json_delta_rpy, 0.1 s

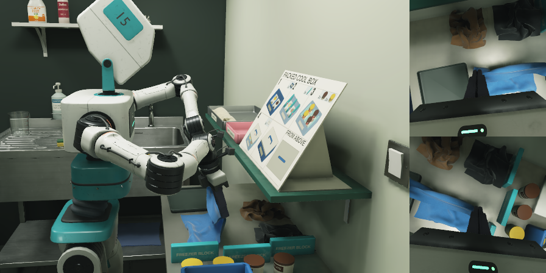R 454 -171 119, 30 8 -95, 25 -97 0, 1. L 446 51 129, 30 1 -95, 4 -100 0, 2. Base. Camera 259 -1348 673, 10 97 -24, 99 -10 1

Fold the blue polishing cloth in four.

{"right": {"position": {"x": 2.8, "y": 0.3, "z": -2.1}, "rotation": {"roll": 0.4, "pitch": -0.4, "yaw": 0.1}, "grip": 0.00}, "left": {"position": {"x": 2.7, "y": 0.3, "z": -3.0}, "rotation": {"roll": 0.0, "pitch": -0.7, "yaw": -0.1}, "grip": 0.00}}
